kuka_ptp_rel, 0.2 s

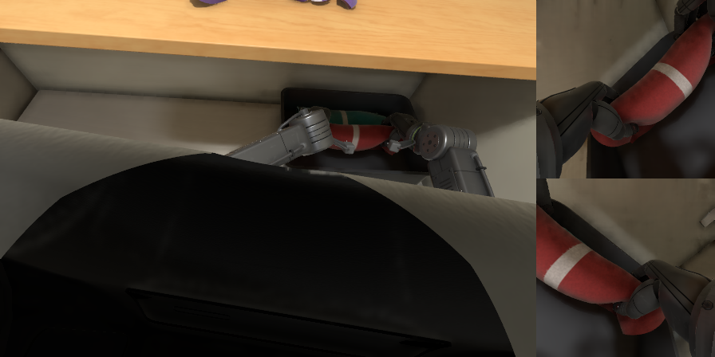R joints 16 21 -10 84 28 -45 0, 606 -252 94, 24 12 -96, 96 10 26, 21, tips 13 22 105, 18 55 106, 4 55 105, -11 50 102, -23 51 92. L joints 33 -1 -54 71 -13 -54 58, 583 -82 95, 25 -12 -96, -96 11 -26, 20, tips 14 -21 105, 18 -55 105, 4 -54 105, -11 -49 103, -23 -50 92. Torso joints 841. Base. Camera 119 20 590, 52 2 -85, 14 -99 7

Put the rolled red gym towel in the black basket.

R: PTP_REL {A1 1.30, A2 -0.84, A3 -0.84, A4 -3.89, A5 -0.12, A6 0.86, A7 -0.72}
R: GRIP(17.3)
L: PTP_REL {A1 1.80, A2 -0.25, A3 -2.08, A4 -4.29, A5 2.30, A6 1.91, A7 1.26}
L: GRIP(17.0)
